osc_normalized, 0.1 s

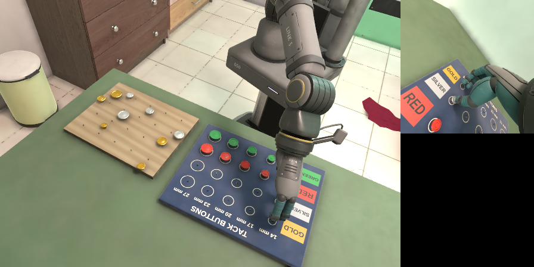R 540 391 39, 3 2 -100, 87 50 3, 29, tips 13 18 105, 20 60 106, 5 60 105. Base. Camera 863 470 553, -48 -45 -75, -74 66 7

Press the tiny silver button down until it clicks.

[0.003, -0.004, -0.023, 0.000, 0.000, 0.000, 0.30, -0.002, 0.007, 0.001, 0.000, 0.000, 0.000, 0.000, 0.000, 0.000, 0.000, 0.000, 0.000]
